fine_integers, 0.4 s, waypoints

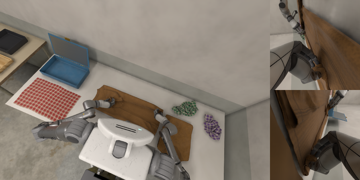R 520 -223 831, 82 0 -57, 0 100 0, 21, tips 15 32 134, 25 69 135, 7 69 135, -11 70 131. L 439 252 839, 82 0 -57, 0 100 0, 21, tips 15 -32 135, 25 -69 135, 7 -69 136, -11 -70 131. Base. Camera 15 3 1982, 48 6 -87, 36 -92 14
51978,-22290,83125,21,21815,47,2121,1550,3194,13406,2484,6925,13540,650,6945,13541,-1119,6998,13113,43895,25176,83896,23,21785,-54,2070,1549,-3216,13458,2517,-6877,13533,665,-6937,13552,-1108,-6989,13116,0,0,0

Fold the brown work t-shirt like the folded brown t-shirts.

51532,-22248,83125,20,21811,43,2983,1425,2643,13406,2485,7483,13540,652,7509,13542,-1120,7560,13114,43522,25032,83896,33,21873,-40,2738,1525,-2771,13360,2489,-7341,13533,660,-7407,13495,-1163,-7375,13118,-51,-6,0
